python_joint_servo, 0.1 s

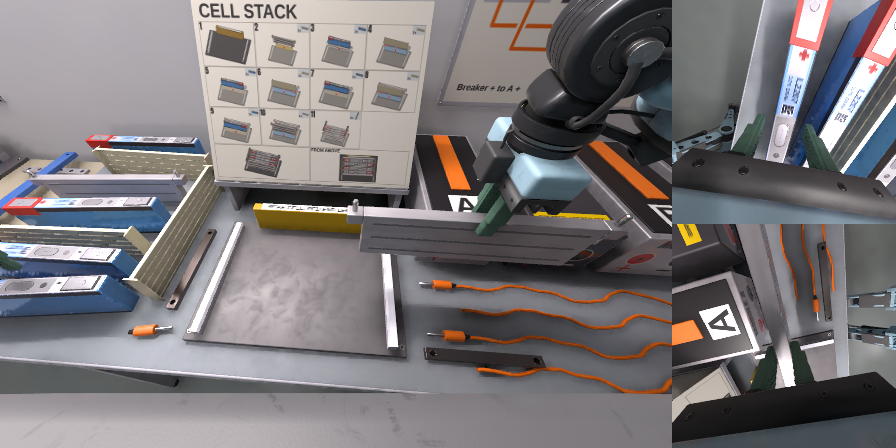R joints 134 50 -88 121 -72 97 -13, 406 -208 206, 1 -1 -100, -100 8 -1, 20. L joints 31 114 -24 106 109 -68 -81, 363 557 102, -1 0 -100, 100 4 -1, 52. Torso joints 420. Base. Head 0 50. Camera 185 0 461, 64 0 -77, 0 -100 0
right.servo_j([2.332, 0.871, -1.544, 2.110, -1.259, 1.700, -0.226])
right.gripper.move(0.020)
left.servo_j([0.547, 1.985, -0.418, 1.858, 1.910, -1.194, -1.420])
left.gripper.move(0.052)
torso.move(0.420)
base.move(0.000, 0.000, 0.000)
head.move(0.000, 0.873)

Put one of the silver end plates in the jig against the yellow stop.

right.servo_j([2.341, 0.708, -1.533, 1.987, -1.252, 1.691, -0.193])
right.gripper.move(0.000)
left.servo_j([0.551, 1.987, -0.420, 1.857, 1.913, -1.194, -1.423])
